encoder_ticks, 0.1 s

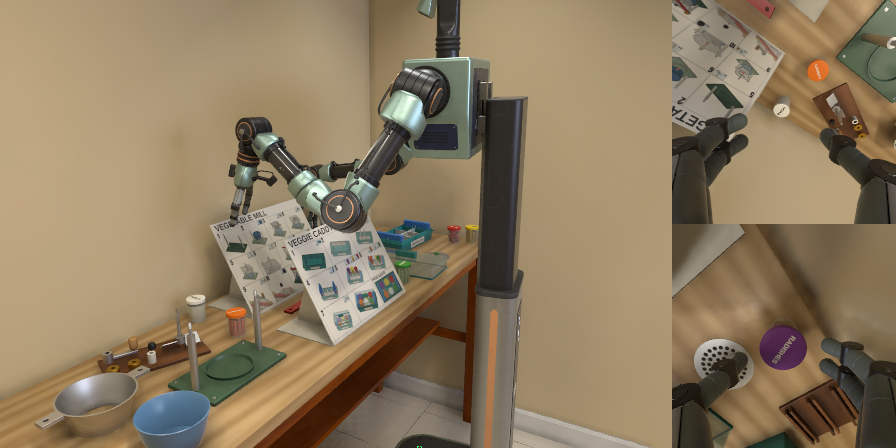R joints 39 6 44 4 -82 37, 606 -297 955, 1 -1 -100, 76 -65 1, 72, tips 0 -45 146, 12 44 147, -12 44 147. L joints 21 23 111 26 -112 -59, 538 324 1186, 31 -2 -95, -35 93 -13, 71, tips 0 44 145, 12 -44 147, -12 -44 147. Torso joints 942. Base. Camera -271 1474 1520, 40 -88 -26, -91 -41 -3
2489,2112,2545,2089,1116,2464,72,0,-45,146,12,44,147,-12,44,147,2291,2304,3310,2338,770,1374,71,0,44,145,12,-44,147,-12,-44,147,942,0,0,2048

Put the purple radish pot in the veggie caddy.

2490,2112,2535,2090,1125,2464,71,0,-44,146,12,43,147,-12,42,147,2292,2304,3309,2337,770,1373,72,0,45,145,12,-44,147,-12,-44,147,942,0,0,2048
